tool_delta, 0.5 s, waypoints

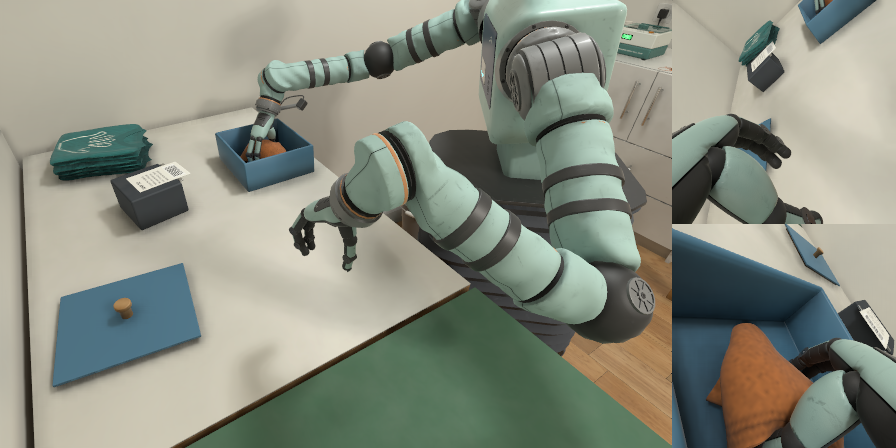R -189 514 968, 0 100 0, -46 0 -89, 56, tips 13 5 105, 18 74 105, 3 74 105. L -13 381 433, 0 100 0, 82 0 -58, 53, tips 12 -6 105, 18 -72 105, 3 -72 105. Base. Camera 1335, 0 60 80, 100 0 0

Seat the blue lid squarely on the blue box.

R502487433501500507497t500502500i500499500m500499500 L450424511500500474499t500500500i500500501m500500500 B500500500
